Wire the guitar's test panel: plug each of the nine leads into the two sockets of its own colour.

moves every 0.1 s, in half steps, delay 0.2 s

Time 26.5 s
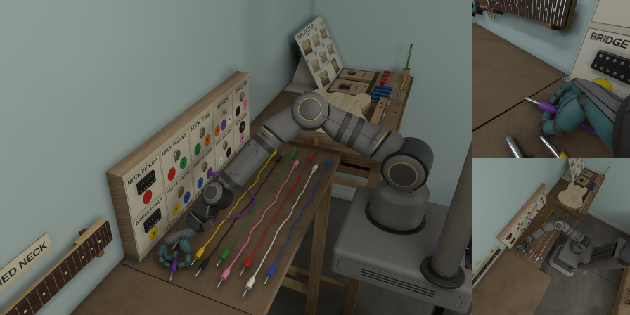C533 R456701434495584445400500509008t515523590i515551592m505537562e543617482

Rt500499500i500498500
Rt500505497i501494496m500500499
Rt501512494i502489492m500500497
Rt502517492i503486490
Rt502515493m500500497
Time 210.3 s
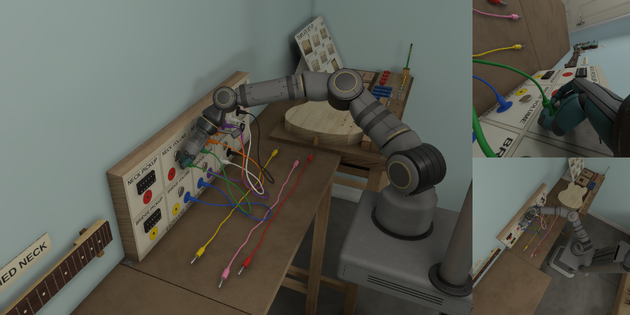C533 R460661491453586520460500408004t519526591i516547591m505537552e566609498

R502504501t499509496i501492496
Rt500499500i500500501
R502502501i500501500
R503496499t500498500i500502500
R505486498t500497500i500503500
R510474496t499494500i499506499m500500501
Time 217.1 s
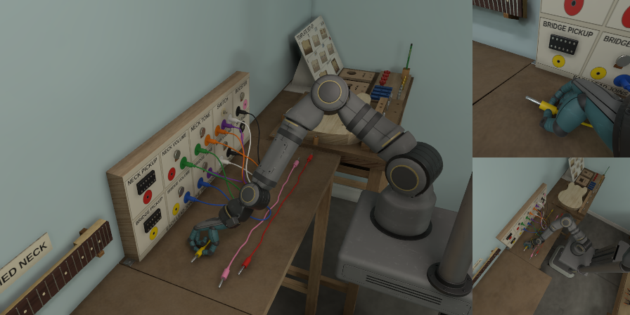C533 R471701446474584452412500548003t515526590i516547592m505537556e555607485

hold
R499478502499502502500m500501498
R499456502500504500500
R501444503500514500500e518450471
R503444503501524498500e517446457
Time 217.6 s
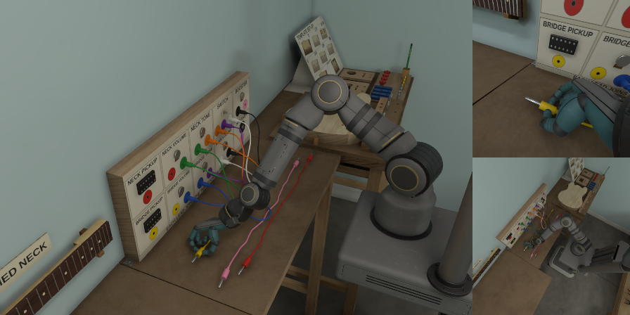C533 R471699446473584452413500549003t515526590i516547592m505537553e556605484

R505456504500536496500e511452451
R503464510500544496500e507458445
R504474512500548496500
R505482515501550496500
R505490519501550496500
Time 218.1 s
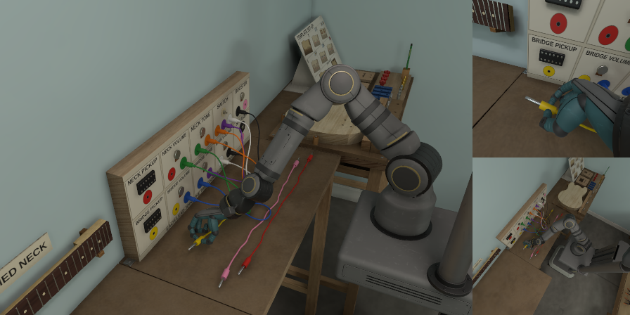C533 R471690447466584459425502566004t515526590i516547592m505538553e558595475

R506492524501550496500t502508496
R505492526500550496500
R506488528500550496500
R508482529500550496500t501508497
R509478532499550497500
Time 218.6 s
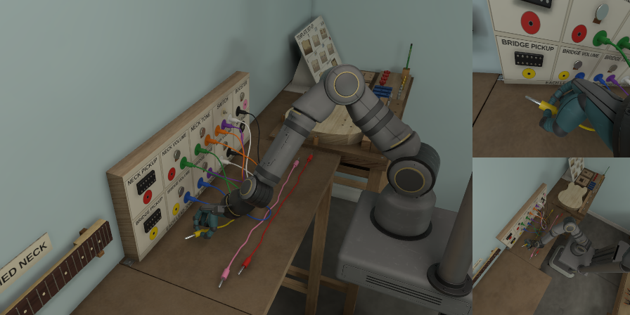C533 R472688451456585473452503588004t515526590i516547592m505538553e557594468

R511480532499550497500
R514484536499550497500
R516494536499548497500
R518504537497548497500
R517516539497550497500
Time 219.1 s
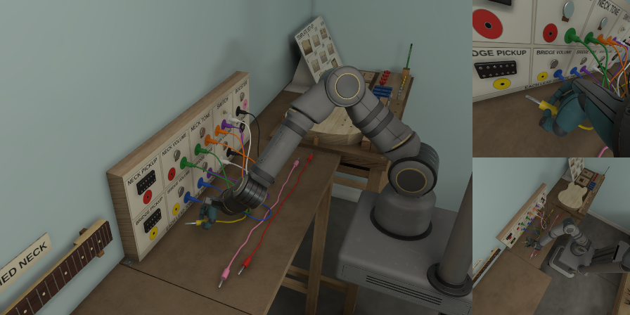C533 R474684458451586489485505599004t515526590i516547592m505538553e556594466

R513522537497550497500
R504526534497550497500
R496526533496550499500e464546505
R481524531496548499500
R471522529497542497500
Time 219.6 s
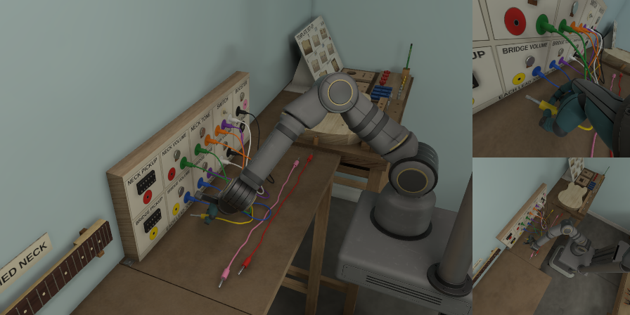C533 R476688466451587504520507598004t515526590i516547592m505538553e551599466

R464518526497534497500
R463516524498522499500t501510496i501490494
R473510515500512500500t502512495i502488493
Rt502513494i502487491
R494500504t502514493i502486490
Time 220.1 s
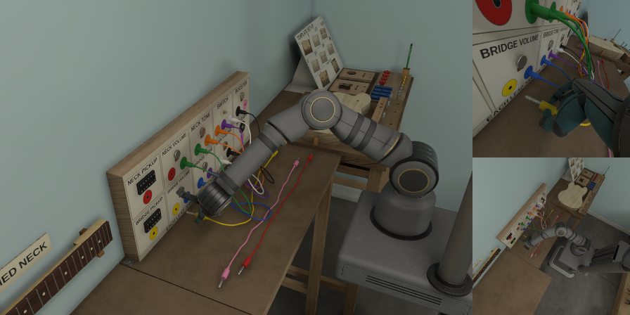C533 R470692471455588514544508589004t515526590i517547592m505538553e544610465

Ri503487491
hold
Rt501512494i503488492
Rt501507497i502492495
hold
R496500505
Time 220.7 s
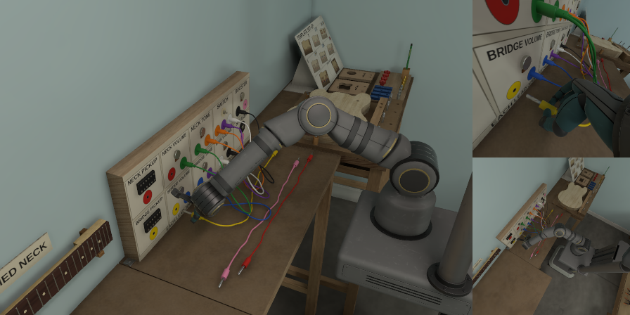C533 R469692472455588515545508589003t516526590i515547592m505538553e543611465

R485506511
R476508516
R472506517
R475500514
R480496512
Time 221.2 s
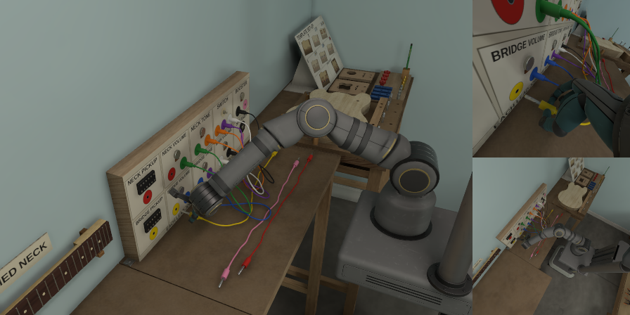C533 R467693473455588515545508589004t516526590i517547592m505538553e542613465

R486496509
R488498508
R491498505
Rt501508497i500491494
Rt501510496i500489493
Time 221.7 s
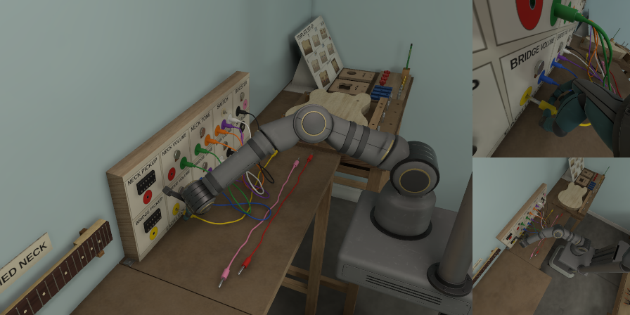C533 R462693476455588515545508589004t516526590i517547592m505538553e541616465

hold
hold
R499498502t501514493i501486490
R494494504t501515493i501485489
R491492505499500502500t502516492i502484489
R489496506
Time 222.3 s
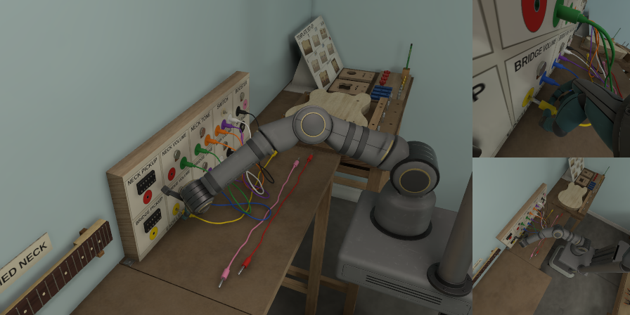C533 R462693476455588515545508589004t515526590i516547592m505538553e541617464

R489500506500500504500
R488502508501500507500t502514494i503487491
R486502509503500510500t502516493i503485490
R483502510503500508500t503519491i504483487
R481500510503500508500t504521488i505480484
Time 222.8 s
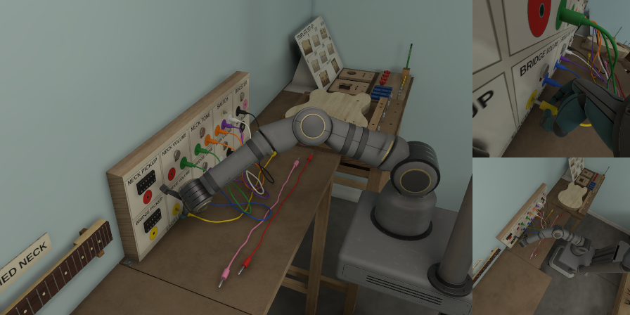C533 R460693477452587516545509589003t514526590i515547592m505538553e540617464

R478500511t505523486i506479482
R481500510t505524485i506478480
R480502512
R478502513
R475502514t504524484i506477481
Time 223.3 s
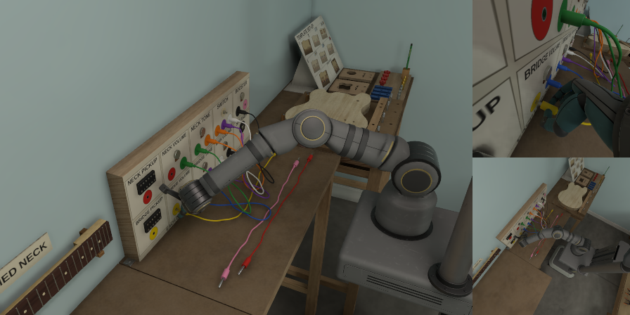C533 R458693477450585517545509589003t514527590i515547592m505538553e540619464

R474502516
R475502514
R480502512
R483502510
hold
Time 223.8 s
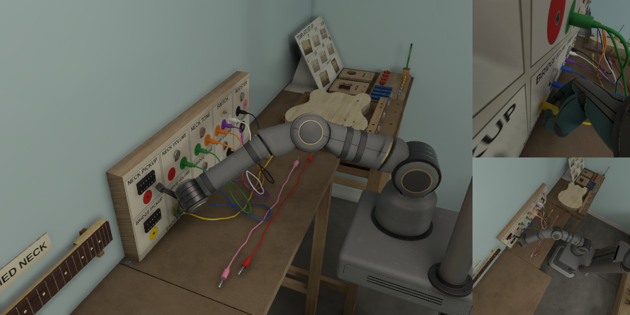C533 R456692479450585517545509589002t513528590i515547592m505538553e539621463

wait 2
R493502506t503516491i504483489
R499502502t501504498i501495498
R501502503t500499500i500501500
R501502503t500498500i500501500
R501496503t500497500i500501500
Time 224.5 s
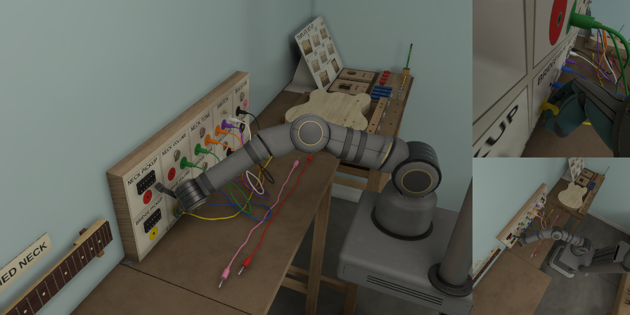C533 R456692479449584517545509589003t513527590i515548592m505538553e539620463

R506486500t500497500i500502500
R513474499t500493500i499508499m500499502
R519462497t500489501i498514499m500500505
R526458495499500497500t500489501i498513499m500500506
R533458492500498496500t501495501m500500505
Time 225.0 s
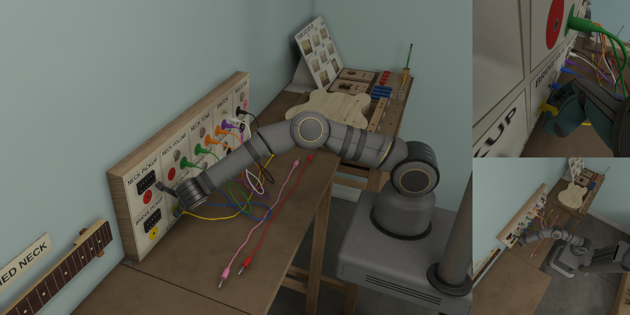C533 R457690478449585517545509589011t513522590i515554592m505537554e540617464

R550462483499492487500m500500505
R567468477500486478500i500501500
R590472469500482472500m500500503
R608478466501478470500
R625482468502476468500
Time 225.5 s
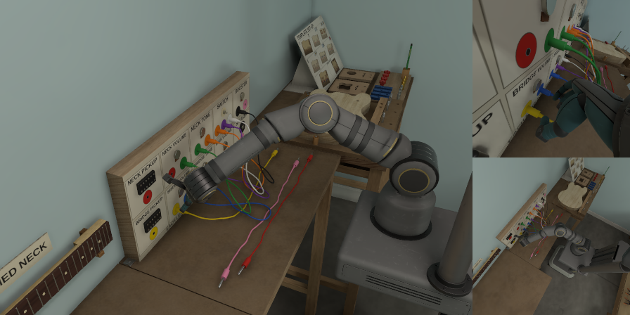C533 R466683475455588514541506591024t514514591i513564591m505537561e546606466

R634486478503474465500
R635488496504470463500
R633490512505468461500
R627492538507466462500
R620494556508466462500
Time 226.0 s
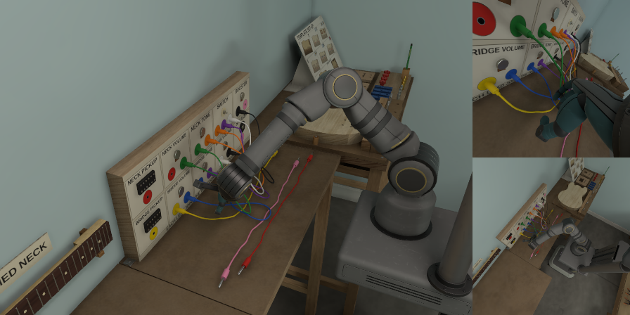C533 R489680470471595510526498597024t514514591i513564591m505537562e557593467

R609496578508466464500
R600498594508466464500
R592500605507466466500
R584500613506466468500
R575500620507466471500
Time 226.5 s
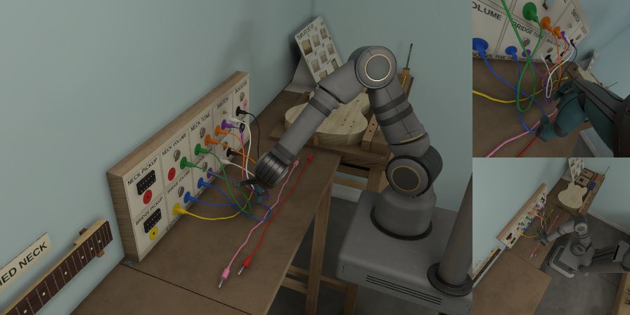C533 R513679481493599511500489599024t514514591i513564591m505537562e573581467

R566502625507466471500
R556502630509466471500
R545504634509466473500
R536504637509464473500
R526504640508464475500e510514549
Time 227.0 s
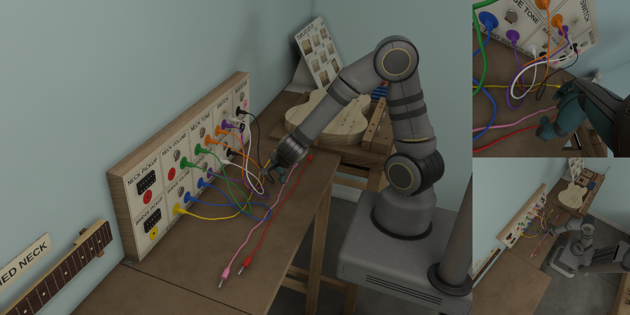C533 R529679508513598518471487595024t514514591i513564591m505537562e585577467

R517506640508464475500
R508506641509462478500
R499508642509460478500
R492510639509460478500
R484512631509458478500
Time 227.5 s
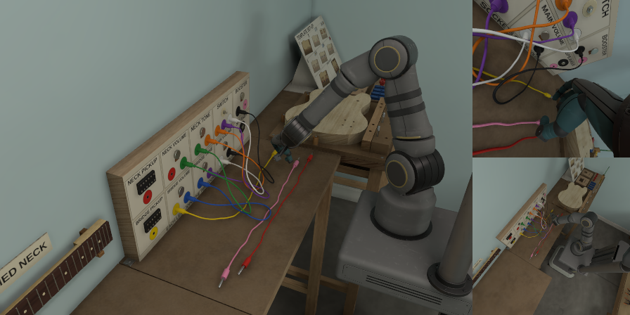C533 R534680537524593528446489583024t514515591i513564591m505537562e585581478

R480514619511456478500
R480516600511456478500
R482520577510456480500
R487522553509460482500e501532541
R491524533508464486500
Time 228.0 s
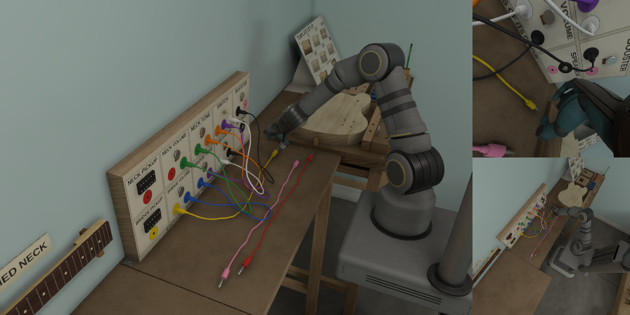C533 R532682560528587540425495566024t514515591i513564591m505537562e583588489

R494526519506474490500
R496528509505484493500
R497520503503492497500
hold
hold
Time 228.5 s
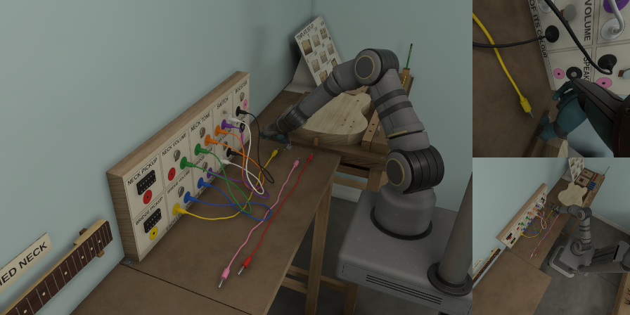C533 R530688568527582551411500546024t514515591i513564591m505537562e584594496

R500502500
hold
hold
R500514500500498500500t500505499i500495500
R502530501500496500500
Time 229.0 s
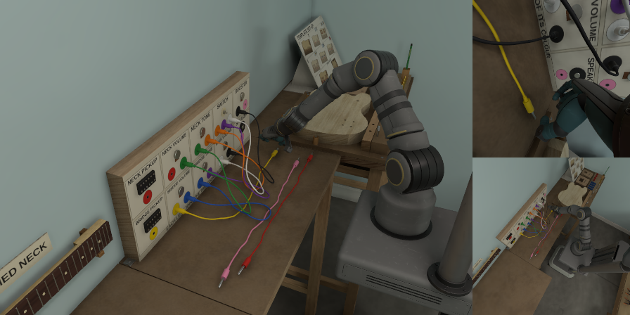C533 R530689568526582551411500545024t514515591i513564591m505537562e584594496

R501548503499496502500t500504500
R501556503499496502500i500495500
R501550503i500495500
R500540500500496500500t501502500i501495500
R500524500t501503500i501495500
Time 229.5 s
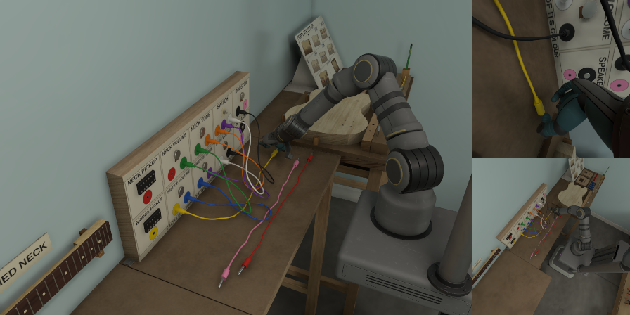C533 R530697568525582552410500543015t514519591i514557591m505537562e585600502

Rt501504500i501495500
Rt500504500i500495500
R500500500t500504500i500495500
Ri500495500
Rt500503499i500495500
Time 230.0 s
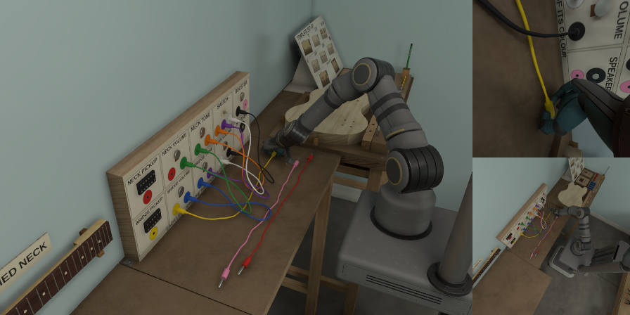C533 R530701568524582552409500542008t515523591i515551591m505537562e586602503

Rt500501499i500498499
Rt501508496i502493495m500500498
Rt502514493i503488491m500500497
Rt502516492i503486491
Rt502516492i503485490m500500497
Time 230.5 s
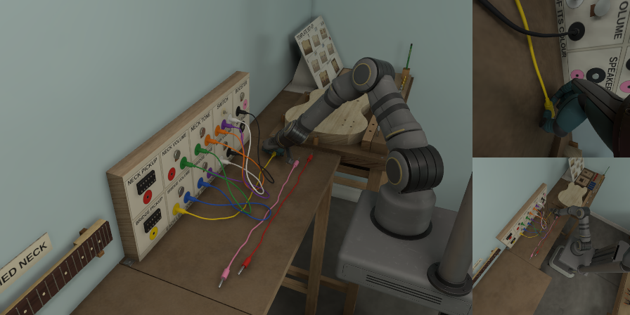C533 R530700568524582552409500542004t515526590i516548591m505537561e586602503

Rm500500497
hold
Rm500500497
hold
R500492500
R501472498m500500498
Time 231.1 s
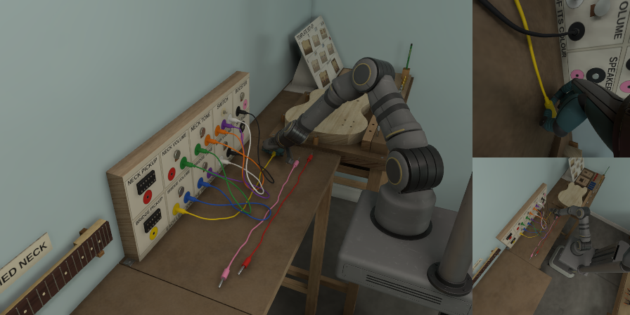C533 R530700568524582552409500542003t515527590i515548591m506537556e586602503

R500454494500498500500
R503446486497490501500
R506448474495480502500i503484490m500501498
R511454455491468505500
R514458432489460506500
